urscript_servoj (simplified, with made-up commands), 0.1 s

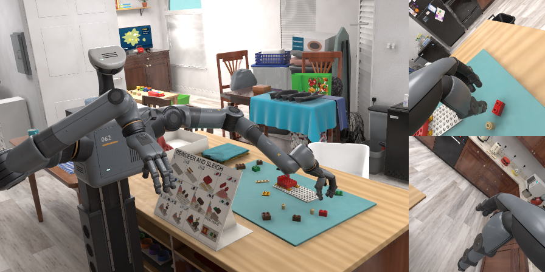R joints 75 67 -39 115 -108 97 -122, 495 -102 408, 0 0 -100, 100 0 0, 96, tips 17 -13 122, 29 106 123, 6 107 125, -18 107 121. L joints 13 81 -35 85 42 -69 101, 498 655 90, 0 0 -100, -16 -99 0, 29, tips 17 -24 123, 26 -70 125, 6 -69 125, -13 -40 66. Torso joints 756. Base. Camera 1435 -650 862, -76 58 -30, 63 77 -8
right: servoj([1.3147, 1.1667, -0.6825, 1.9993, -1.8773, 1.6916, -2.1207])
right: rq_move(0)
right: set_thumb([0.017, -0.013, 0.122])
right: set_index([0.029, 0.106, 0.123])
right: set_middle([0.006, 0.107, 0.125])
right: set_ring([-0.018, 0.107, 0.121])
left: servoj([0.2308, 1.4073, -0.6161, 1.4863, 0.7384, -1.2028, 1.7571])
left: rq_move(178)
left: set_thumb([0.017, -0.024, 0.123])
left: set_index([0.026, -0.070, 0.125])
left: set_middle([0.006, -0.069, 0.125])
left: set_ring([-0.013, -0.040, 0.066])
set_torso([0.756])
set_base([0.000, 0.000, 0.0000])

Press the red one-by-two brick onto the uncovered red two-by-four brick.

left: servoj([0.2955, 1.3343, -0.6287, 1.4321, 0.7219, -1.3319, 1.8539])
left: set_index([0.026, -0.070, 0.124])
left: set_middle([0.006, -0.070, 0.124])
set_base([0.000, 0.000, -0.0003])
